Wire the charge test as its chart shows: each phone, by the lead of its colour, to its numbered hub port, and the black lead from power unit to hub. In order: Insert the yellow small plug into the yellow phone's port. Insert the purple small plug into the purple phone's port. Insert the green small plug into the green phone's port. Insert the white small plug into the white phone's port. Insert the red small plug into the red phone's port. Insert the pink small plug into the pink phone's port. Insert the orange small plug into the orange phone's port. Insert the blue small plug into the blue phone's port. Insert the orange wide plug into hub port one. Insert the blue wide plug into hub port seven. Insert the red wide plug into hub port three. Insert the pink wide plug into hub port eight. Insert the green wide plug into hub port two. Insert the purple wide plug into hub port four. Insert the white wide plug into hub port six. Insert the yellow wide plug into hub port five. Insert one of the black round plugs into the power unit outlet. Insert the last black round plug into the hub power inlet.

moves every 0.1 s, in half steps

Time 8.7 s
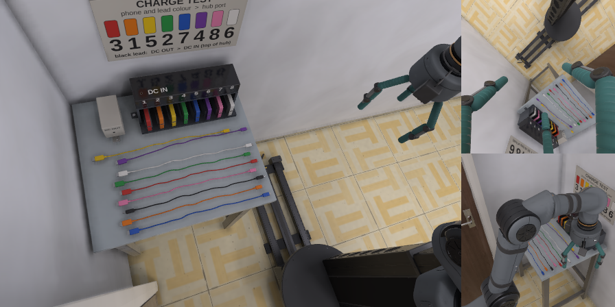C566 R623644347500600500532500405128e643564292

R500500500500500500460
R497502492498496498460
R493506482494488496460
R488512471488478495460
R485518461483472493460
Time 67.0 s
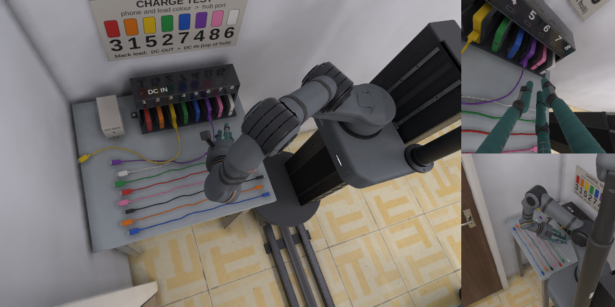C566 R534719362511557581508418557023e541622318

R532494474500538500500
R534494474500536500500
R534494476500536500500
R534496476500536500500
R534498476500538498500
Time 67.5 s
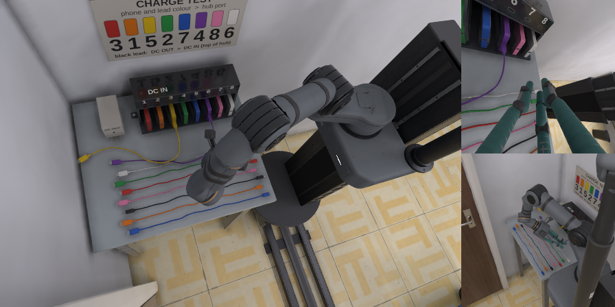C566 R542718356535557574525418551023e536623320

R535498478500536498500
R535500478500536500500
R537500479500538500500
R539502479500538500500
R537506481498536500500
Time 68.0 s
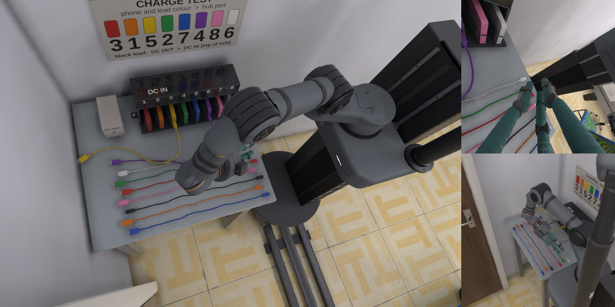C566 R553718349561557555542418538023e532624325

R535512482498536500500
R533518484500538500500
R525528488500530500500
R514534495498516500500
R504528498
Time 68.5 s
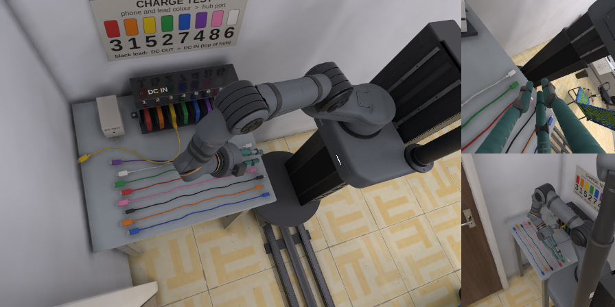C566 R560724346572557539550418527023e528628331

R500514498500502500500
hold
hold
R498500502
R495510510500504502500
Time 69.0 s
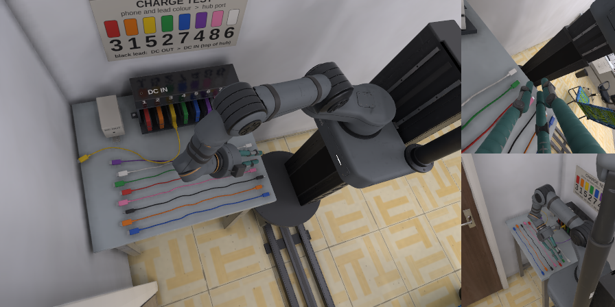C566 R559726346572557538551418527023e527630331

R488522523500512502500
R480534531500518500500
R474542534498518500500
R480536523498512500500
R487524511500506502500
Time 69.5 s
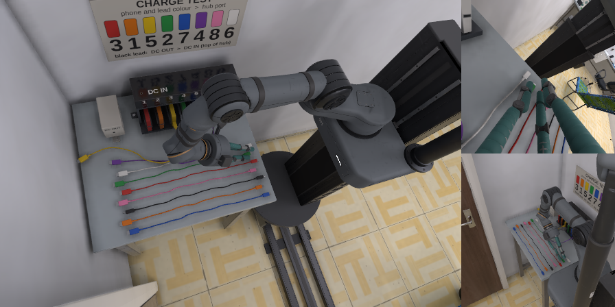C566 R555734353577557528553418520023e521639343

R492516501500502502500
R494512498
R498510500
R500508500500500502477
R500506500
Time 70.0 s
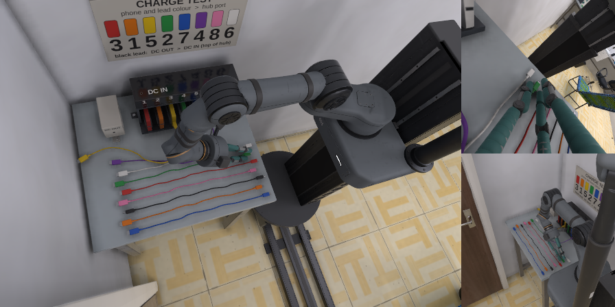C566 R553738354577558528554418520020e520642343

R500504500500500500500
hold
hold
hold
hold
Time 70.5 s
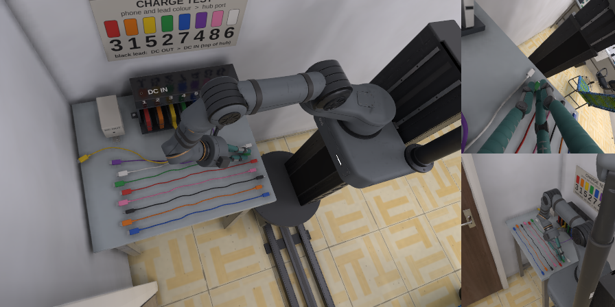C566 R553738354577558528554418519015e520642343

hold
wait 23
R500484500500496500500
R500464498500490500500
R498452496500478500500
R494448496500468500500
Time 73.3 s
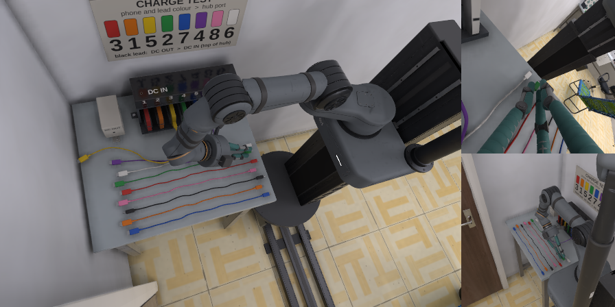C566 R553731353574558534553419525015e522635340

R484452497502464498500e529470458
R474458498502464498500e525480460
R462470503502464498500
R454482501502464498500
R452492501502464500500
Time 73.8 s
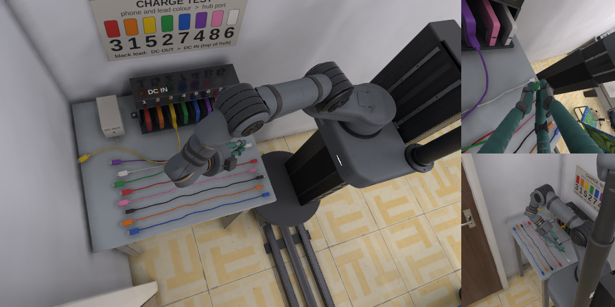C566 R546722353561558554543419539015e528629329

R450496501500462500500
R450498503500462500500
R450500503500462500500
R450500501500462500500
R450500503500464502500
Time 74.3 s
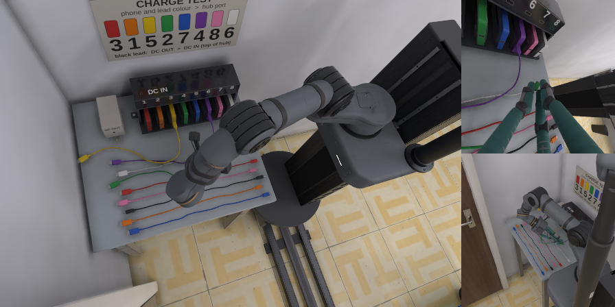C566 R531721353536558573525418552015e532630321

R452500503500464502500
R452500505500464500500
R450498505500464500500
R450498505500464500500
R452500507500464502500
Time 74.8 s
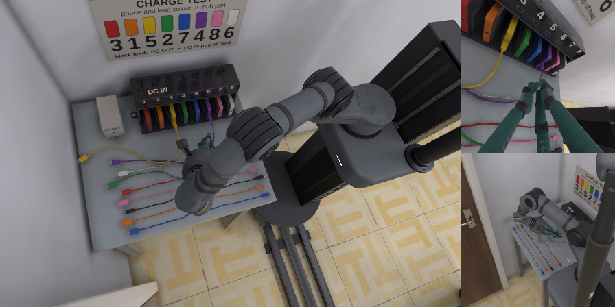C566 R518721355510558581506418558015e535629317

R453502509500462502500
R453506517500462500500
R457510523500464500500
R466516530500464500500
R474518538500466500500
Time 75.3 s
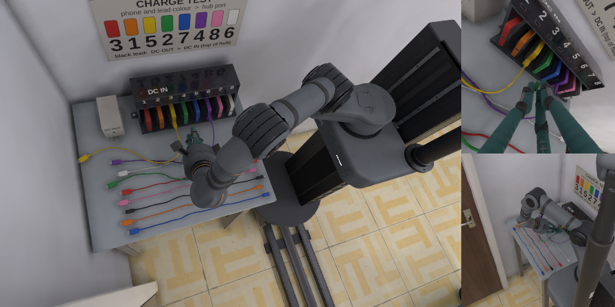C566 R506723360481557580486418556015e537627319

R482520537500478500500
R488518533500490500500
R493512518
R498504506
hold
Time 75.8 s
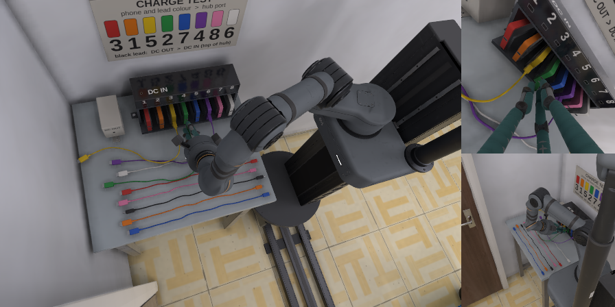C566 R503727366472557577480418554015e537628323

hold
hold
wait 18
R498498502
R498498506500500502500
R497500508
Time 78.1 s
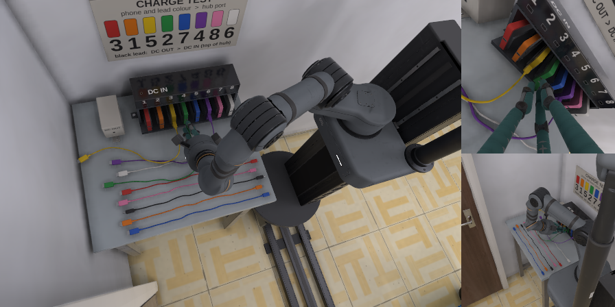C566 R503726367472557577481418554015e536628323

R497500508
R497500508
R499500510
R499500510
R497500510
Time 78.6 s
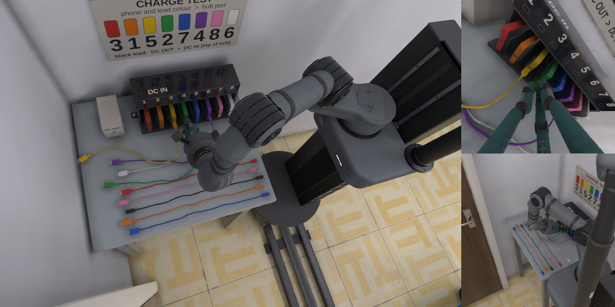C566 R502726369472557577481418554015e536628325

R495500512
R495500514
R495500516500502502500
R495500518e499502516
R495500522e499502518
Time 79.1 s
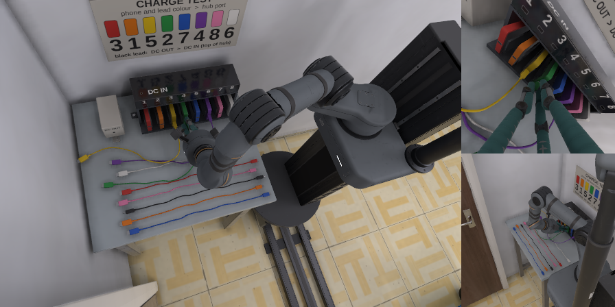C566 R501726371472558576482419555015e535627327

R495500522502500500500
R500500502500500500500
R500502502502502502500
R500502502
R500500504502500500500
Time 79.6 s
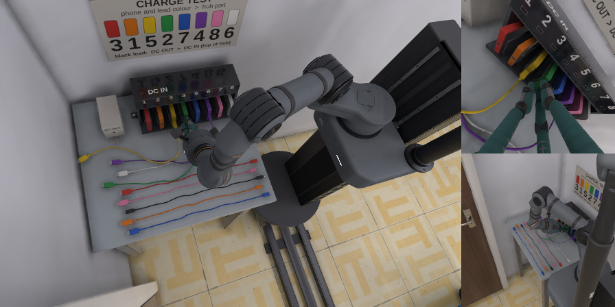C566 R501726371472558577482418555015e536627327

hold
hold
hold
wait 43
R500500504502500500510
R500500504502500500508
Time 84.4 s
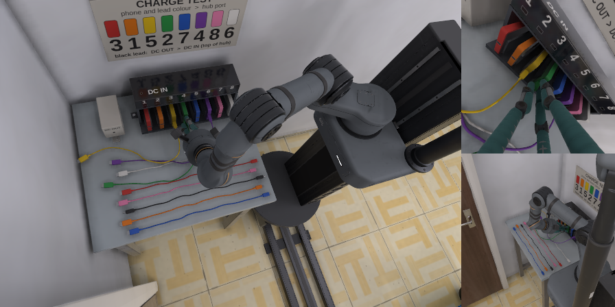C566 R501726371472557577481418554018e536627327

hold
hold
R503494492500502500500
R512484477500506500500
R520478467500512500500
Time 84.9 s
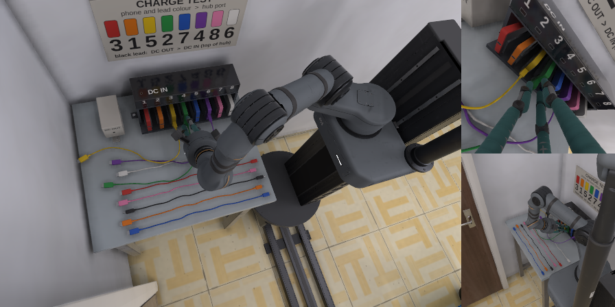C566 R503724368474557578483418555023e536626326

R530478466500526500500
R536482470500534500500
R540488475500538500500
R545490481500538500500
R547492485500536498500
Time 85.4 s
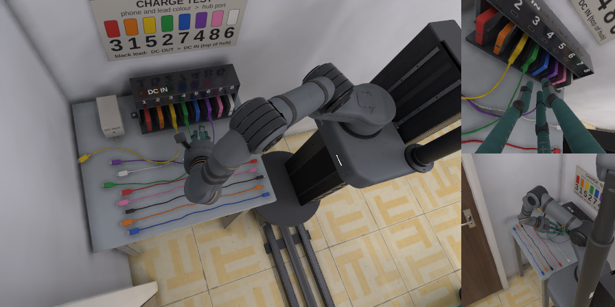C566 R512720362497557582500418557023e536626321

R547494485500536498500
R545494485500538500500
R547494487500538500500
R547494487500536500500
R547496489500536498500
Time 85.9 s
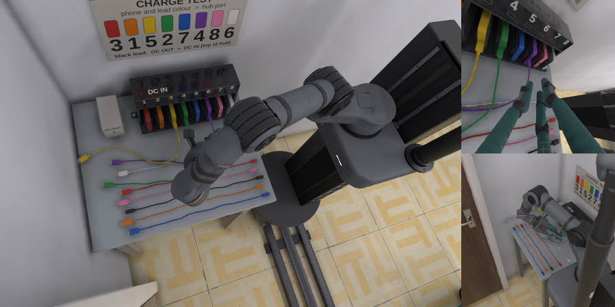C566 R527718357527558577521418554023e533627321

R547496489500538498500
R549498491500538500500
R549498491500538500500
R550498493500538498500
R548498495500538498500
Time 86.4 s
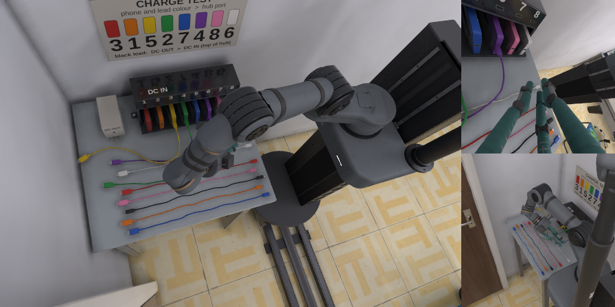C566 R540717355553557562537418544023e529627327

R550500495500536500500
R552502495500538500500
R550502497500538500500
R548504497500538500500
R548510497498536500500
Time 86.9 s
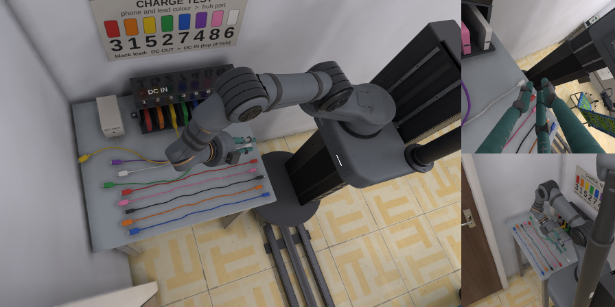C566 R553718354570557543549418529023e527624336

R546518497498536500500
R536526498500530500500
R520534499500518500500
R506530498498508500500
hold
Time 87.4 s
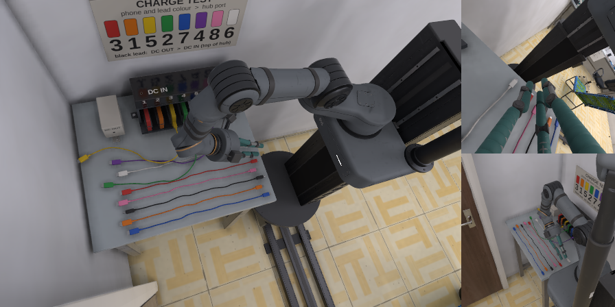C566 R560725353578557527554418519023e524628343

R500502500
hold
hold
R493510513
R486524527
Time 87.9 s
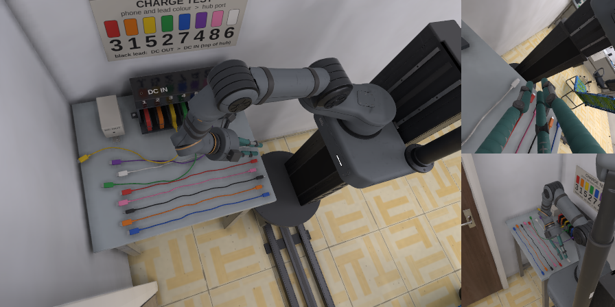C566 R560727355577558526554418519023e523629344

R481538539
R479544540502498500500
R484536529
R491524513
R494516504
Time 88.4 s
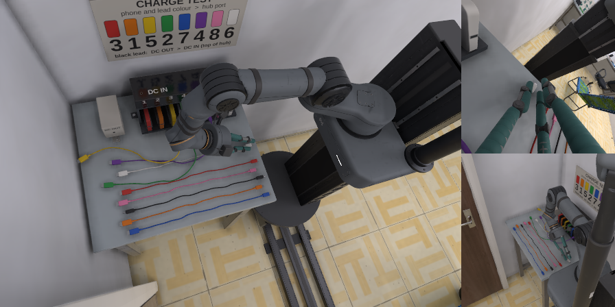C566 R556736362578557527554418518023e520639350

R496512500
R498510498
R500508498500500500477
R500506500
hold
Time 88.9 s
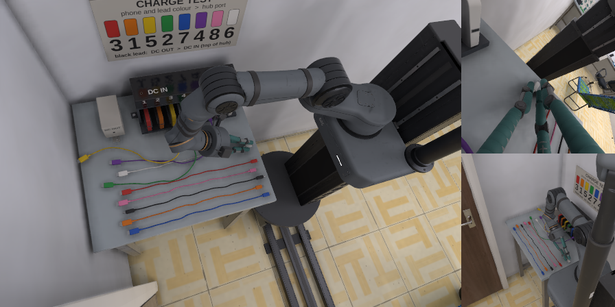C566 R555738362578557527554418518016e519641350

hold
hold
hold
hold
hold
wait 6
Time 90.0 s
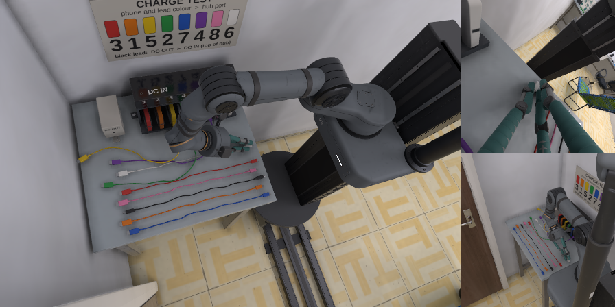C566 R555738362578557527554418518015e519641350

hold
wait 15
R500486500500496500500
R500472500500490500500
R502468496500478500500e522470470
R502470496500468500500e527472454
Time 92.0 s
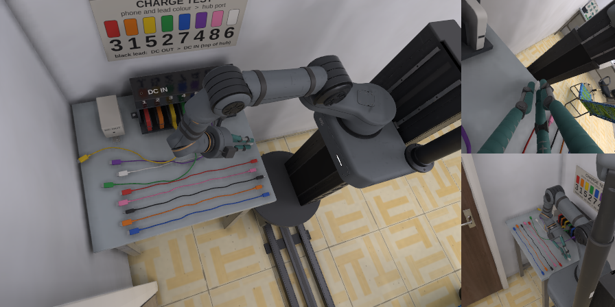C566 R555733362573558536552418525015e522637346

R502472498500464500500e524468442
R500472498500464498500e522470442
R498472498502464498500e529474448
R496474502500464500500
R494476504500464500500
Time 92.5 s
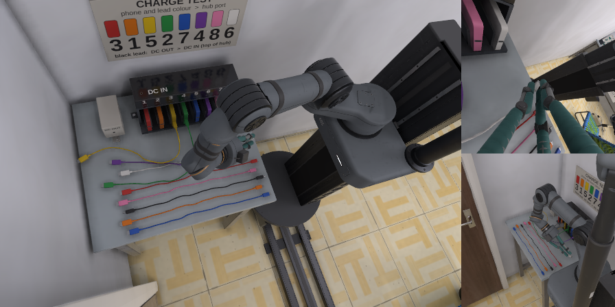C566 R555725362557558558541419541015e529628332

R492478505500464498500
R486482507502464500500
R485486511500464500500
R483490513500464500500
R483494513500464500500
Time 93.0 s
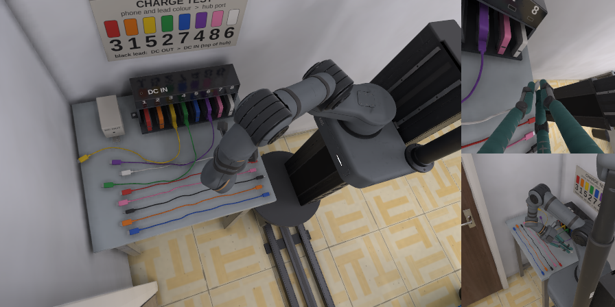C566 R551721364534558574524419553015e537622323

R483498515500464500500
R483500517500464500500
R485502517500464500500
R485502519500464500500
R487504521500464500500
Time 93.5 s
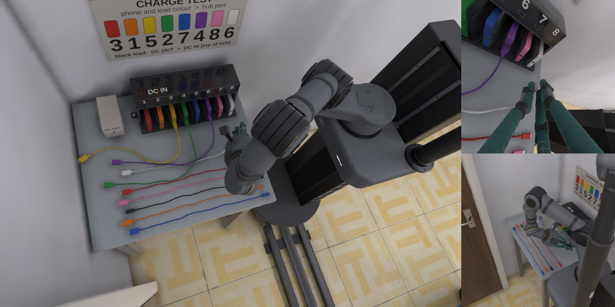C566 R546722369507558581505419558015e545620317

R487506521500464500500
R490508523500464500500
R492508525500464500500
R494510524500464500500
R496512524500466500500
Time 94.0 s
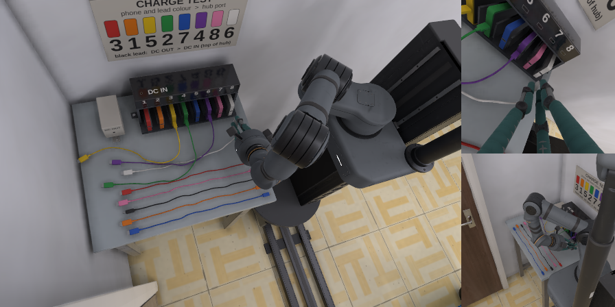C566 R544724376479558579485418556015e555622314

R494514526500478500500e527516510
R492514527500490500500
R493510518
hold
hold
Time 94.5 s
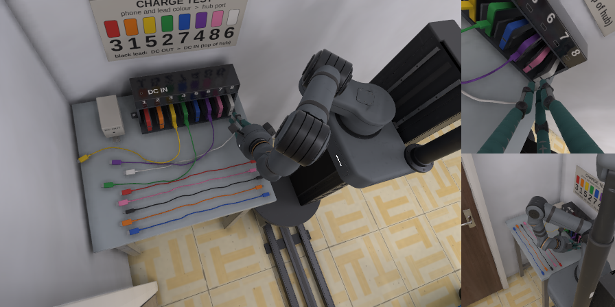C566 R542727380473558577481418554015e558626316

hold
hold
hold
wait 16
R500500502
R500500504
